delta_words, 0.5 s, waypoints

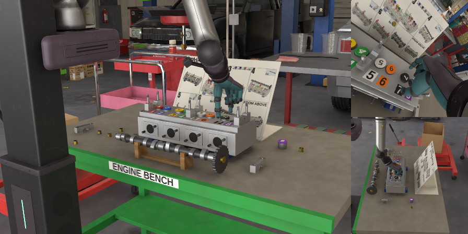R 152 361 1337, 0 100 0, 59 0 81, 42, tips 15 8 124, 15 86 125, 7 43 74, -10 40 64, -22 39 59. Base. Camera 499, -1 27 96, 100 3 0

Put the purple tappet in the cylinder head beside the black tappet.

R right 79 up 72 away 6 tipnear 6 cw 14 tipright 6 open 1t500500500i499500500m500500500r500500502l500500501 B500500500
